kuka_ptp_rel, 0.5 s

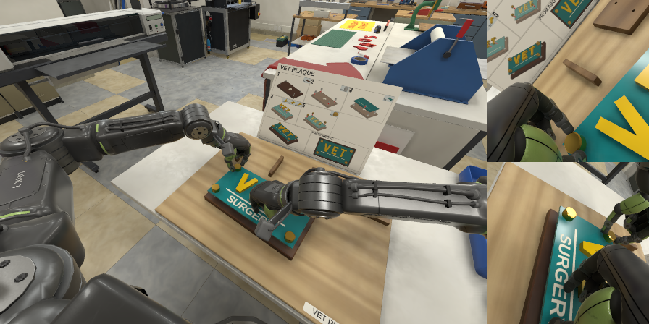R joints 92 16 -101 116 58 -53 51, 359 96 72, 1 0 -100, 49 87 0, 19, tips 15 23 125, 15 71 126, 6 44 74, -10 40 66, -21 39 60. L joints 75 63 -79 110 70 -55 22, 497 229 77, 0 1 -100, -87 49 0, 12, tips 17 -27 124, 15 -65 125, 7 -45 70, -10 -41 62, -22 -40 56. Torso joints 406. Base. Camera 94 33 528, 65 29 -70, 40 -92 0

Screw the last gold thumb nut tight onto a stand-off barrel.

R: GRIP(20.0)
L: GRIP(0.0)
L: SET_thumb({thumb_x -4.9, thumb_y -7.1, thumb_z -1.4})
L: SET_index({index_x 3.4, index_y 7.7, index_z -2.0})
